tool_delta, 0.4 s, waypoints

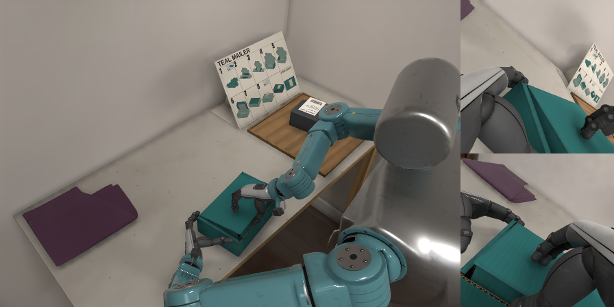R 47 894 706, -22 97 -9, -80 -12 59, 58, tips 15 10 125, 21 80 125, 4 86 125. L -43 922 686, 76 6 65, 65 -19 -74, 96, tips 15 33 109, 21 -126 110, 4 -128 110. Base. Camera 1818, 0 67 74, 100 0 0

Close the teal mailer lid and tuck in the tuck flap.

R498491510525500505502t500499500i500504500m500498500 L500500500t500500500i500500500m500501501
